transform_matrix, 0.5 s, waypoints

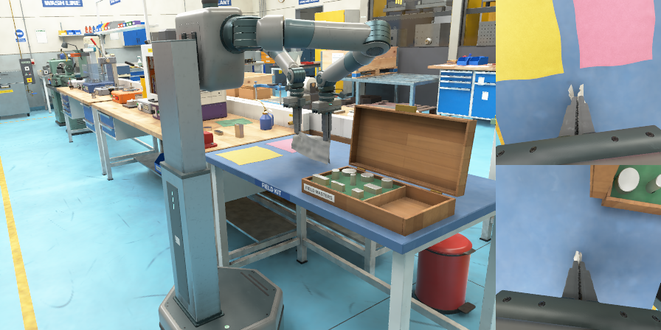R 479 -196 131, 1 0 -100, -100 -1 -1, 2. L 482 10 132, 1 0 -100, 100 0 1, 3. Base. Camera -724 -1501 566, 50 82 -30, 85 -53 -5
right matrix: 0.010 -1.000 0.012 0.479 -1.000 -0.010 0.002 -0.196 -0.002 -0.012 -1.000 0.131; gripper: 0.002
left matrix: 0.001 1.000 0.008 0.482 1.000 -0.001 0.002 0.010 0.002 0.008 -1.000 0.132; gripper: 0.003
base: 0.000 0.000 0.000

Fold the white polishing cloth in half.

right matrix: 0.005 -0.994 0.105 0.445 -1.000 -0.005 -0.001 -0.197 0.001 -0.105 -0.994 0.105; gripper: 0.000
left matrix: -0.008 0.995 0.102 0.448 1.000 0.008 -0.001 0.010 -0.002 0.102 -0.995 0.105; gripper: 0.004
